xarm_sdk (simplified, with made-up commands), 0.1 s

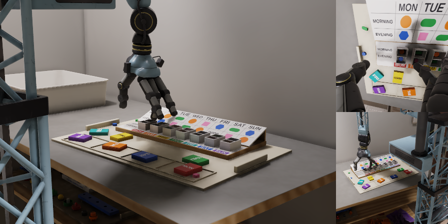R 597 201 889, 2 11 -99, -9 -99 -11, 119, tips 0 -73 176, 30 124 157, 0 70 178, -30 125 157. Camera -504 -773 1199, 77 60 -22, 61 -79 0
arm.set_servo_cartesian([597.4, 200.7, 888.8, -173.9, -0.4, -5.3])
arm.set_gripper_position(666)
arm.move_thumb(0.0, -72.6, 175.9)
arm.move_index(30.3, 124.4, 156.9)
arm.move_middle(0.0, 70.1, 178.4)
arm.move_ring(-30.3, 124.9, 156.6)

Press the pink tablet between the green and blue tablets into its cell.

arm.set_servo_cartesian([596.2, 191.1, 885.6, -174.0, -0.4, -4.8])
arm.move_thumb(0.0, -72.3, 175.3)
arm.move_index(30.3, 124.4, 156.8)
arm.move_middle(0.0, 70.6, 177.9)
arm.move_ring(-30.3, 124.2, 156.4)
